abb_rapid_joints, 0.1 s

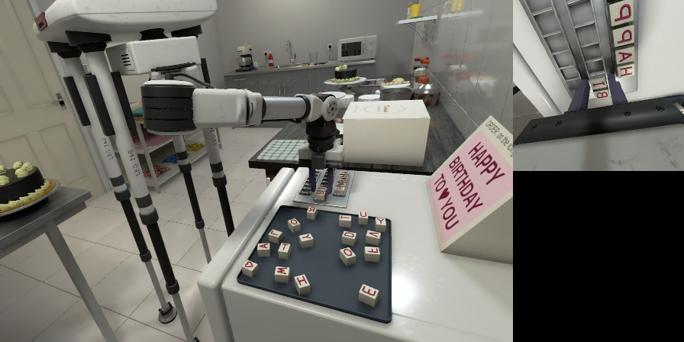R joints 37 99 -99 122 -87 78 -28, 618 158 29, 0 -1 -100, 93 37 -1, 34. Torso joints 648. Base. Camera 989 -406 409, -68 60 -42, 70 70 -12
MoveAbsJ [37.0,98.9,-99.3,121.8,-87.0,77.9,-27.7], vmax, fine, tool0;
g_MoveTo 34.1;
Set_torso [648.3];
Set_base [0.0,0.0,0.0];

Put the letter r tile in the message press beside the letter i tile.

MoveAbsJ [37.8,100.2,-97.0,121.9,-84.7,79.1,-30.2], vmax, fine, tool0;
